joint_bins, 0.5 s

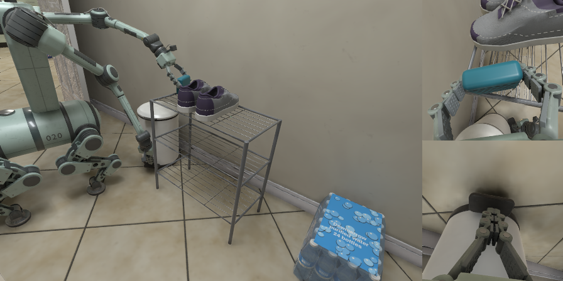R joints 53 -21 132 58 138 40 52, 493 -159 77, 25 28 -93, -64 77 5, 0. L joints 93 -9 -103 64 -95 35 18, 626 -322 591, 34 -62 -71, -88 -48 0, 94. Torso joints 59. Camera 4 -1240 916, 58 64 -50, 77 -64 6

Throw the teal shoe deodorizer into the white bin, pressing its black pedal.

127 129 128 126 128 127 128 0 128 128 128 128 128 128 128 185 128
